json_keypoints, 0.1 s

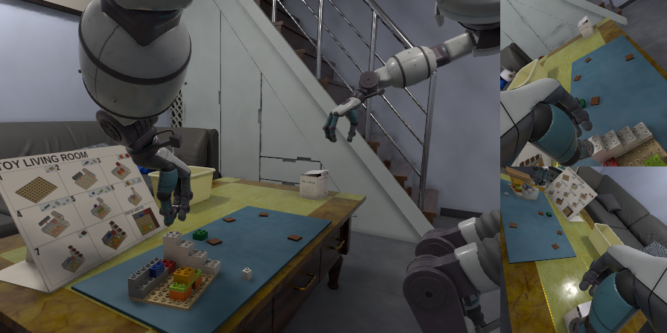R 542 -459 277, 0 0 -100, 70 71 0, 50, tips 22 23 153, 30 93 155, 6 93 154. L 648 369 140, 1 -1 -100, -30 96 -1, 15, tips 22 -40 154, 33 -76 155, 9 -75 154. Camera 105 865 369, 55 -82 -16, -83 -56 1
{"right": {"points": [542.0, -458.7, 396.6, 517.9, -483.4, 276.4, 567.0, -433.7, 276.7], "thumb": [21.7, 22.7, 153.1], "index": [29.8, 93.0, 154.8], "middle": [5.9, 93.0, 154.4]}, "left": {"points": [647.0, 369.5, 259.5, 643.1, 385.4, 139.4, 653.4, 352.0, 139.7], "thumb": [21.5, -40.0, 153.7], "index": [33.5, -75.6, 154.8], "middle": [9.0, -75.3, 153.9]}}

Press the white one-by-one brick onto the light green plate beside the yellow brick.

{"right": {"points": [542.3, -458.4, 396.2, 518.3, -483.0, 276.1, 567.2, -433.5, 276.4], "thumb": [21.7, 23.0, 153.1], "index": [29.8, 93.2, 154.9], "middle": [5.8, 92.9, 154.4]}, "left": {"points": [648.0, 368.4, 268.5, 642.9, 386.1, 148.6, 653.6, 351.6, 148.4], "thumb": [21.8, -40.0, 153.8], "index": [33.5, -76.3, 154.7], "middle": [9.0, -75.6, 154.1]}}
